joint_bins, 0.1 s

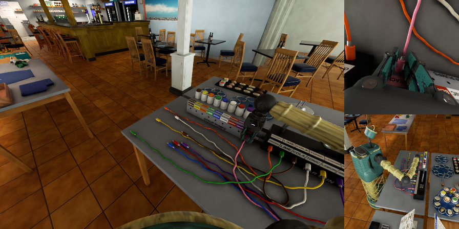R joints 148 97 36 123 -93 -97 84, 505 -540 878, -1 0 -100, 82 57 -1, 26. Torso joints 565. Base. Camera 134 -21 1425, 76 -17 -62, -22 -97 0

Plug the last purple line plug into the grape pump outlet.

129 126 130 132 131 125 130 59 128 128 128 128
